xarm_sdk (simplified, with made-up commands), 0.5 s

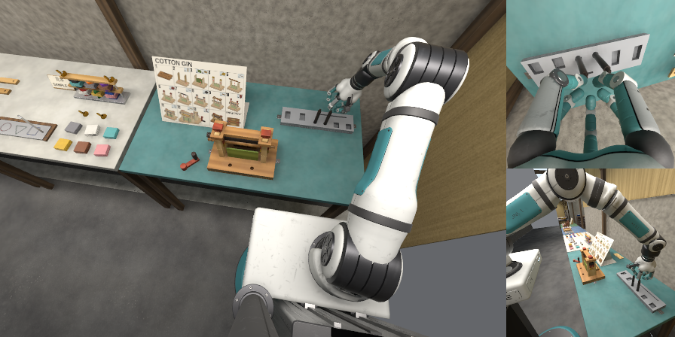R 733 -53 960, 14 24 -96, 87 44 23, 25, tips 0 -22 146, 18 -6 146, 11 16 146, -11 16 146, -18 -6 145. Base. Camera 5 196 1723, 43 7 -90, 16 -99 0
arm.set_servo_cartesian([733.3, -53.2, 960.4, 166.3, -8.4, 118.9])
arm.set_gripper_position(134)
arm.move_thumb(0.0, -22.5, 146.2)
arm.move_index(18.3, -6.4, 145.5)
arm.move_middle(11.5, 15.8, 145.7)
arm.move_ring(-11.2, 15.8, 145.8)
arm.move_little(-18.3, -6.2, 145.3)
base.move(0.0, 0.0, 0.0)

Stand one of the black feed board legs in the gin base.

arm.set_servo_cartesian([733.4, -53.8, 939.6, 166.3, -8.4, 118.9])
arm.set_gripper_position(150)
arm.move_thumb(0.0, -22.3, 146.8)
arm.move_index(20.7, -7.1, 146.4)
arm.move_middle(12.6, 18.0, 146.7)
arm.move_ring(-12.6, 18.0, 146.8)
arm.move_little(-20.7, -7.0, 146.2)
base.move(0.0, 0.2, 0.0)
